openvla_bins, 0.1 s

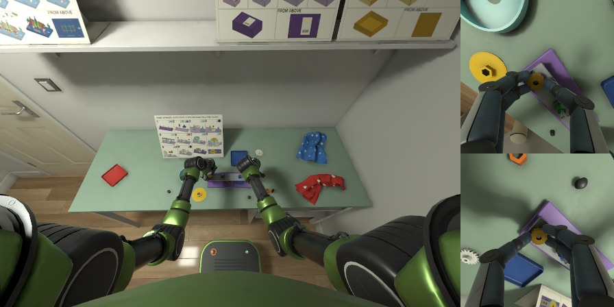R 125 134 1008, 0 55 84, -69 61 -40, 18, tips 0 -17 144, 12 17 146, -12 18 147. L -123 134 1009, 0 55 84, 69 -61 40, 18, tips 0 17 145, 12 -19 146, -12 -16 146. Base. Head 0 57. Camera 1796, 0 -54 -84

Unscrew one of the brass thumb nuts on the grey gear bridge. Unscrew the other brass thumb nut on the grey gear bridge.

128 128 128 128 128 128 6 128 128 128 128 128 128 128 128 128 128 128 128 128 127 128 6 128 128 128 128 128 128 128 128 128 128 128 128 128 128
